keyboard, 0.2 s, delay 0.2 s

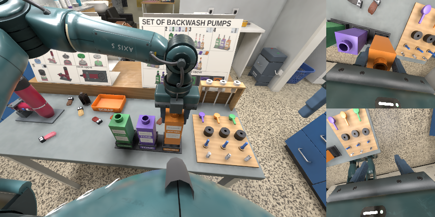R 375 211 189, 1 100 -1, 99 -1 -14, 77. L 35 312 253, 0 100 1, 100 0 -8, 55. Base. Head 5 46. Camera 465, 0 72 69, 100 0 0

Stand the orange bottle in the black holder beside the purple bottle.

L> a1 f6 w2 x10
